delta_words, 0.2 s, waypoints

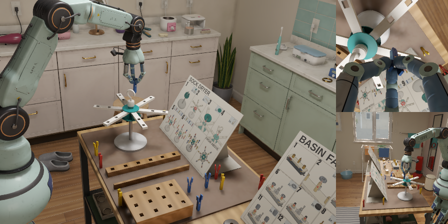R -114 616 1405, 3 100 5, 72 -6 69, 6, tips 0 -10 146, 10 6 147, -10 6 147. Base. Camera 910, 3 48 88, 100 -6 0

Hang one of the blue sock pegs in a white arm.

R right 35 down 19 away 4 ccw 10 tipright 1 close 6t500503498i495497497m506497497 B500500500
